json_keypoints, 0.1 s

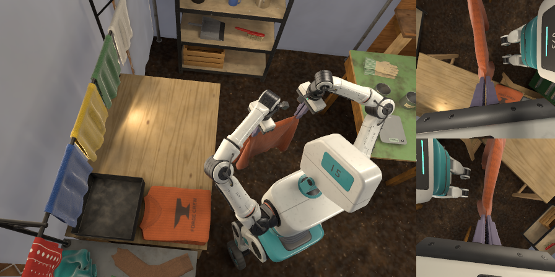R 377 -154 1242, 4 0 -100, 100 0 4, 5. L 378 83 1243, 3 -1 -100, -100 0 -3, 5. Base. Camera -31 563 2304, 39 -24 -89, -43 -90 6
{"right": {"points": [372.5, -154.8, 1361.8, 364.8, -154.3, 1241.4, 389.4, -154.3, 1242.4]}, "left": {"points": [373.6, 83.6, 1363.4, 365.2, 82.8, 1243.1, 389.8, 82.7, 1243.9]}, "base": [0.0, 0.0, 0.000]}

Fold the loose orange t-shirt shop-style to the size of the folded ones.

{"right": {"points": [372.3, -154.5, 1362.1, 364.7, -154.2, 1241.7, 388.9, -154.3, 1242.7]}, "left": {"points": [373.1, 83.7, 1363.5, 365.1, 82.9, 1243.2, 389.1, 82.8, 1244.0]}, "base": [0.0, 0.0, -0.117]}
